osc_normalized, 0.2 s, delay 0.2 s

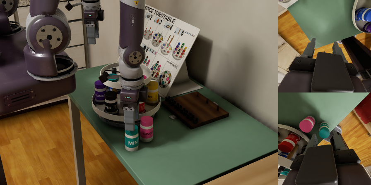R 260 -268 105, 0 0 -100, -75 -67 0, 55. L 410 197 200, 1 0 -100, -67 -74 0, 60. Base. Camera -275 -1000 704, 53 69 -48, 79 -61 0

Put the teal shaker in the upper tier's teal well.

[-0.002, 0.013, -0.084, 0.014, -0.008, 0.015, -0.17, 0.000, 0.000, 0.000, 0.000, 0.000, 0.000, -0.27, 0.000, 0.000, 0.000]
